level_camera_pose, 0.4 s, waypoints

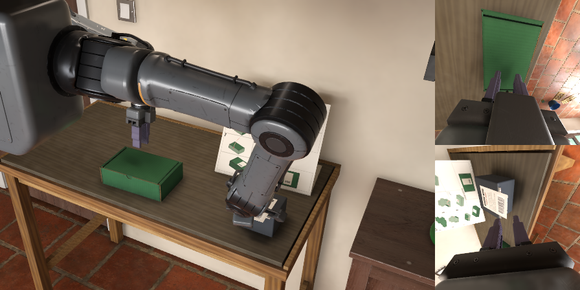R 91 784 943, 9 76 65, -14 65 -74, 26. L -234 764 1271, -6 99 -13, -45 -14 -88, 30. Base. Camera 927, 1 52 85, 100 -2 0
R523696486509576565486565426026 L441691568494599487455486412030 B500500500

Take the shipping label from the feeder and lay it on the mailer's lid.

R527698484509565575492576435026 L441691568494599488455486412030
